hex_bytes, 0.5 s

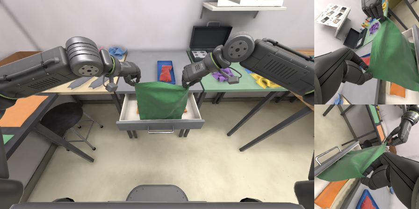R 125 297 362, 0 93 38, -99 4 -11, 0, tips 12 34 103, 15 45 104, 5 38 52, -9 36 47, -18 35 43. L -91 282 360, 0 96 28, -76 18 -62, 0, tips 13 -34 103, 14 -47 104, 5 -38 53, -9 -36 47, -18 -35 43. Base. Head 0 49. Camera 1267, 0 75 66, 100 0 0

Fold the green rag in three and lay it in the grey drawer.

7377EA9CB800800800FFF80080080080080080080080080080080080080080080073C7599BA800800800FFF800800800800800800800800800800800800800800800800800800800800
